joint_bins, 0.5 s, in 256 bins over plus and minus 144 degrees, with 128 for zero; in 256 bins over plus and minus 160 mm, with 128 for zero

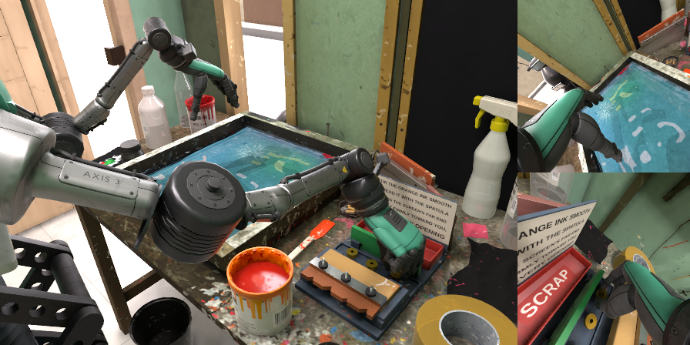R joints 61 28 -59 46 22 -79 95, 628 -380 37, -1 2 -100, 27 -96 -2, 8, tips 15 31 124, 15 62 125, 6 45 63, -10 43 56, -22 42 51. L joints 38 7 -18 107 5 -99 20, 556 125 234, 0 0 -100, -100 0 0, 96, tips 15 12 123, 21 -106 124, 4 -106 125, -13 -107 122, -28 -104 102. Torso joints 260. Base. Camera 118 -705 597, 48 72 -51, 81 -58 -7

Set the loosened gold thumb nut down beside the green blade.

128 128 128 127 128 128 128 0 127 122 130 127 134 130 128 128 128 128 128 128 128 128 128 128 128 128 128 128 128 128 255 128 128 128 128 128 128 128 128 128 128 128 128 128 128 128 128 128 128 128
